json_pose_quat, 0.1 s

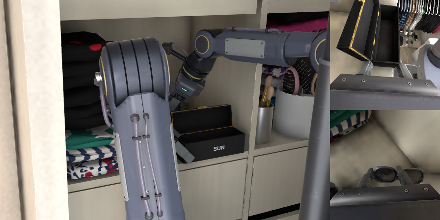R 580 -62 84, 53 21 -82, 74 -59 33, 59. L 424 -19 17, 0 -69 -72, -100 0 0, 56. Camera -461 474 460, 85 -43 -32, -44 -90 3
{"right": {"position": [0.580, -0.062, 0.084], "rotation": [0.036, 0.839, 0.453, 0.299], "gripper": 0.059}, "left": {"position": [0.424, -0.019, 0.017], "rotation": [0.265, 0.656, -0.655, 0.265], "gripper": 0.056}}

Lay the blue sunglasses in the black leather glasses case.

{"right": {"position": [0.565, -0.065, 0.097], "rotation": [0.043, 0.844, 0.398, 0.357], "gripper": 0.056}, "left": {"position": [0.424, -0.019, 0.018], "rotation": [0.265, 0.656, -0.655, 0.264], "gripper": 0.046}}
